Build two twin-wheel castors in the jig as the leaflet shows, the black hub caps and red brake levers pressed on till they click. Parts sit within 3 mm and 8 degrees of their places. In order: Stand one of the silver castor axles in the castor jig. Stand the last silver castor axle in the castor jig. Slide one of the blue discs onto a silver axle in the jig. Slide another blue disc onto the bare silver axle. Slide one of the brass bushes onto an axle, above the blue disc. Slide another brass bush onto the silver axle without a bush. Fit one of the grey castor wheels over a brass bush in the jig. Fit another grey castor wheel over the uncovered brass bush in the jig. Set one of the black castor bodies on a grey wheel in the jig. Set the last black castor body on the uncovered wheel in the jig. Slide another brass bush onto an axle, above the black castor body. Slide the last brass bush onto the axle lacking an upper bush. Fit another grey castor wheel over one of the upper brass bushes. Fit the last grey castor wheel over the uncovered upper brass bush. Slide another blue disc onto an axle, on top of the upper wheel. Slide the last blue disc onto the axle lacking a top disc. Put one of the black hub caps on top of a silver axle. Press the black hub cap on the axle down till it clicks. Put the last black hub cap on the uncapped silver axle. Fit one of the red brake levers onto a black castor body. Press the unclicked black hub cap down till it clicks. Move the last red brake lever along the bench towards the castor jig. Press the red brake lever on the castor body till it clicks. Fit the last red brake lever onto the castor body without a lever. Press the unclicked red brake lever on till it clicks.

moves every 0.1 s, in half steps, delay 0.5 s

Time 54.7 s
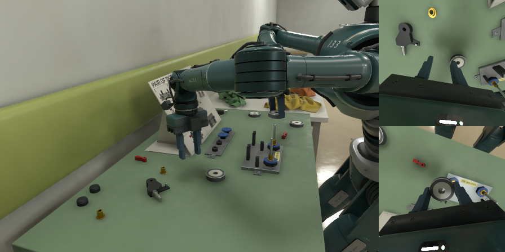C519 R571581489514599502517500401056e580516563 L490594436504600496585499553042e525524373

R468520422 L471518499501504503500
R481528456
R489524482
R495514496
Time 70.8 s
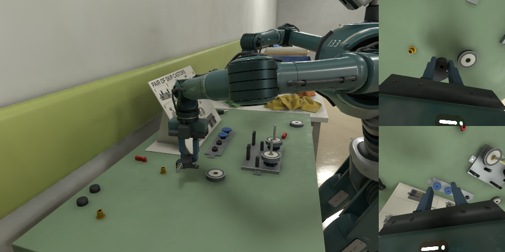C519 R549574528495600498532500405043e604518581 L494600446500600500594500466028e523528378

R456510608499492504500 L569480533500538500500e494490523
R456512608501490504500 L569482533500538500500e493490527
R459518607501490503500 L567484532498538499500e493488535
R459522607501490503500 L569482533499538497500
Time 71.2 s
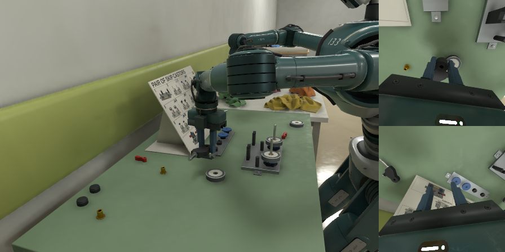C519 R540574550493600497538500407043e611519584 L508597452500600501581500441028e522526379

R458528604501490504500 L569482533501538498500
R461534595501490504500 L567484532500538500500
R468544572499490504500 L565486532500540500500
R479556546499490504500 L565486532500538500500
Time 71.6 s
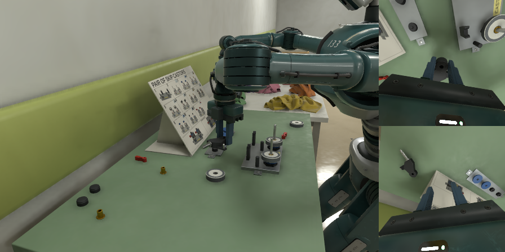C519 R532576570491599495543499410043e611523584 L520593458500600501564501423028e521523384

R489572520 L563486531500538500500
R496582505 L563486531500538500500
R498570499 L562488531500538500500
R500546500 L560488530501538498500e504488554
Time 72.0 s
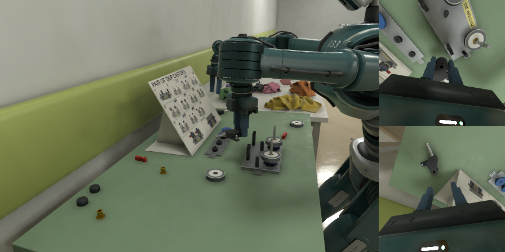C519 R523583593489599493549499413043e603526581 L536589466500600500537500407028e520521392

R501520498 L556490527501538498500
R501508498 L553490524500538500500
L548492522500538500500
L542494520500540500500
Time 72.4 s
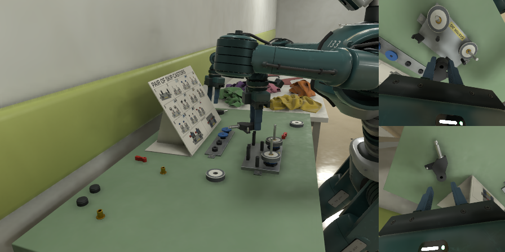C519 R521598597488599492552499415043e599533579 L550586472500600500510500400028e519520403

L532500517500538500500
L525502512500532500500
L515502507500524500500
L505502504500516500500
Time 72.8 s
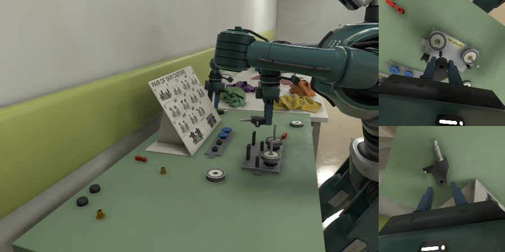C519 R521602597488599492552500415043e598536579 L561584478500600500482500402028e520518414

hold
hold
hold
hold
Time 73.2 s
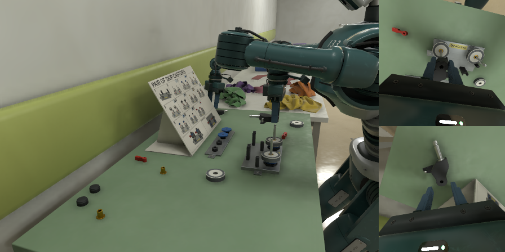C519 R521602597488599493552500415043e598536579 L568584481500600500458500409028e521518422

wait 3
R500508500 L503506499
R501518498 L503514497501500498500
R501534498 L503518499
R501542498 L500518500
R501538498 L500528500
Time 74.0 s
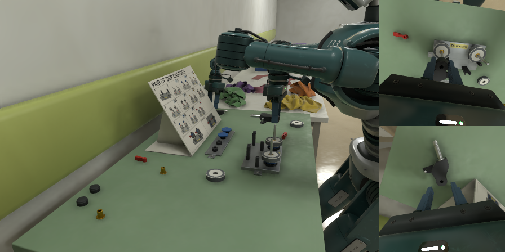C519 R521602597488599493552500415043e598536579 L568585481500600500454500411028e521519423

R500524500 L500542500e500514506
R500512500 L500552500e498522506
R500504500499498502460 L500552500
R500500500499498502460 L500542500
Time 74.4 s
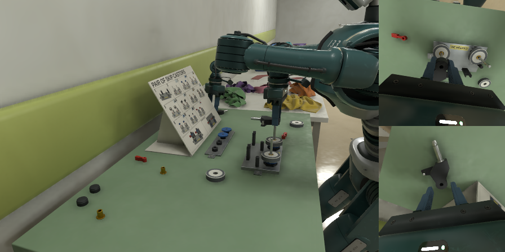C519 R521607597488599492552500415043e598537578 L568587481501600500454501411028e521520423

R502500501500500500460 L500528500
L500514500
hold
R500500500500500500463
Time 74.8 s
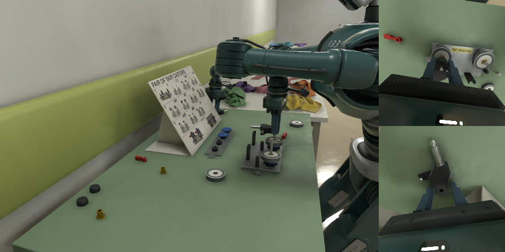C519 R521611597488599492552500415043e597540578 L568596481501600500454500411028e521524424

hold
hold
hold
hold
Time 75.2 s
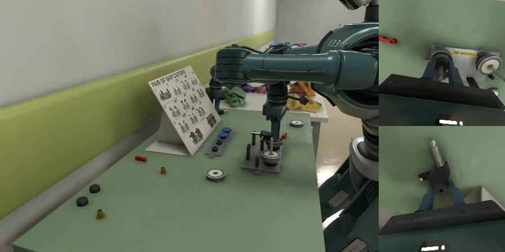C519 R521611597488599492553500415037e597540578 L568601481501600500454501411028e521528425

L500502500500500500510
L500502500500500500509
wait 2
R500494500 L500492500
R499480502 L500478500
R499452502 L500458500
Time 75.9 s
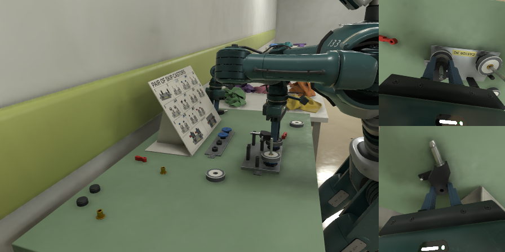C519 R521611597488599492553500415029e597540578 L568601481501600500454501411031e521528425

R498422499 L502436501
R500404500 L495432496501496503500
R500402500 L484444491503490505500
R502418494500494500500 L461466477502484507500
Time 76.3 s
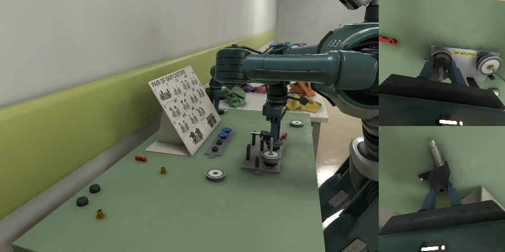C519 R521611597488599492553500415029e597540578 L568601481501600500454501411037e521528425

R502444486500484500500 L431484459503480509500
R507462471501472498500 L410498446505478510492e492486403
R510466449499464497500e515482505 L403504441503478509500
R515466429498462499500e518476508 L402508441503480509500
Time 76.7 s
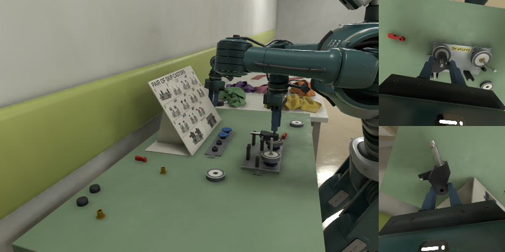C519 R521600597488599492553500415029e599534579 L568591481501600500454501411037e521522423

R518468418498462499500e525480508 L404512439501480509500
R522470408500460500500 L404514439501482511500
R523472402500460500500 L404512439501484511500
R525474397498460499500 L404514439501484509500
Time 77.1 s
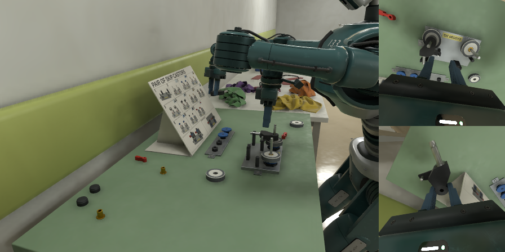C519 R522584594488599491561500421029e601528580 L556585473494600503467501406035e519518409

R525476390498460499500 L404516439499484508500
R525478386499460497500 L404518439499484508500
R526480389499462497500 L406518440499484508500e520506452
R526482387498462499500 L404518439499484508500
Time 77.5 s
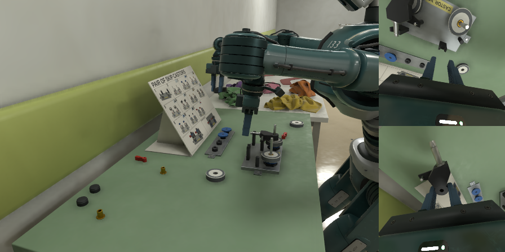C519 R526577578491599489581500442029e606524582 L535588461488599503481501402029e521519388

R526484387500462500500 L403514441499486508500
R526486387500462500500 L406516440499486508500
R526486387498462499500e461484477 L404516439499486508500
R526490387498464499500 L406516440499486508500
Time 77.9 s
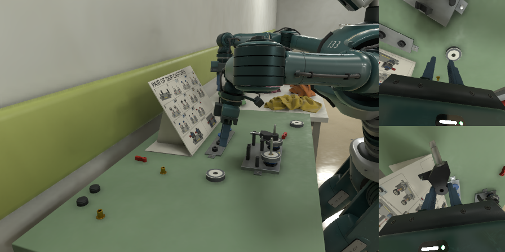C519 R531572556495599487594500467029e606523582 L516591448481598502492500400029e525522373

R526492387500464500500 L406516440499484508500
R526494387500462500500 L404516439499484508500
R526496387498462499500 L404516439499486508500e496506505
R526498387498462499500 L404516439499486508500e492506512
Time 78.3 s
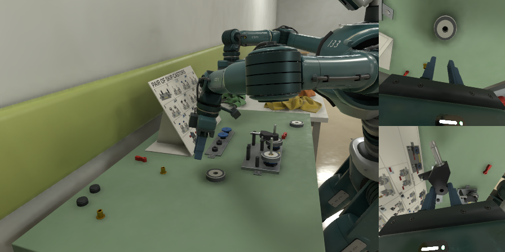C519 R537569532499599487600500494029e601520579 L495594436476597499503500400029e529524365

R526500387498460499500 L404514439498486508500e491510516
R528506389500460500500 L406512440498486508500e486512525
R527508391500460500500 L405510442499486508500
R525512397500460500500 L407508442499488508500
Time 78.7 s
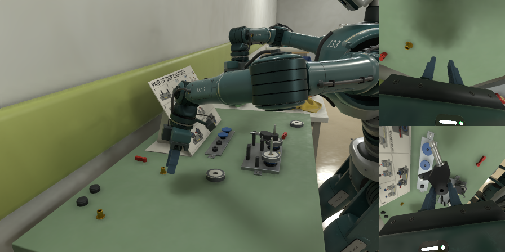C519 R543567509503599487598500521029e590518572 L476598423471596496514500401029e530527363

R524516401498462499500e451500419 L412508446498488508500
R522524406498462499500 L428504457498490506500
R521530416500460500500 L450502471499494504500
R517540428499460502500 L471500484499496504500
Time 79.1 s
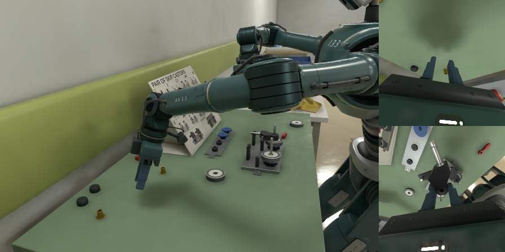C519 R548567488506599487590500544029e577516560 L458601412468594492523500403029e528529366

R514548444499464502500 L489500496499498502500
R510548463498470499500
R506538481500478500500
R502524494500488500500 L500500500
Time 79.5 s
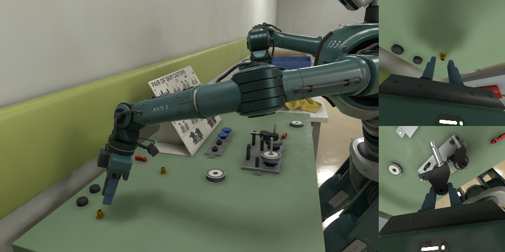C519 R554571465510599490571500570029e567517542 L438603399464593488532500405029e524533375

hold
hold
hold
hold
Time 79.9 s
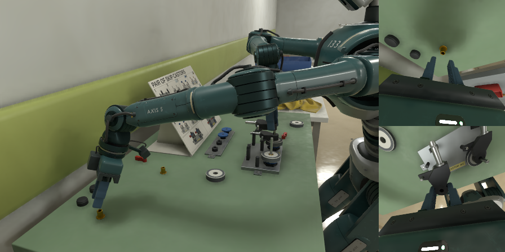C519 R557580452512599493550500586029e561522530 L434603396464592487534500406029e523534378

hold
hold
hold
R500506500 L500508500
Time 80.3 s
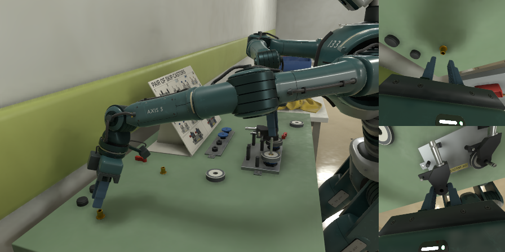C519 R557583451513599493546500589029e561524529 L434603396463592487534500406029e523534378

R498512499499502502500 L499518502
R498516499 L499532502
R500518500 L499538502
R500528500 L500536500
R500540500 L500524500
R500550500 L500512500
R502554501 L499504502500500500470
